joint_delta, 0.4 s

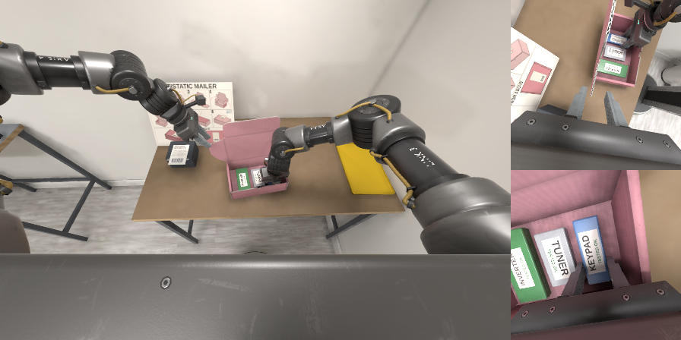R joints 79 8 -118 90 -57 -23 -20, 503 -73 19, 20 3 -98, 19 -98 1, 39. L joints 105 37 -120 103 -43 13 -100, 552 180 229, 8 -41 -91, -98 -19 0, 33. Torso joints 819. Base. Head 0 57. Camera 119 0 701, 54 0 -84, 0 -100 0

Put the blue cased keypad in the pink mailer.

R499506500506506498498515 L500497500490499506496500 B500500500
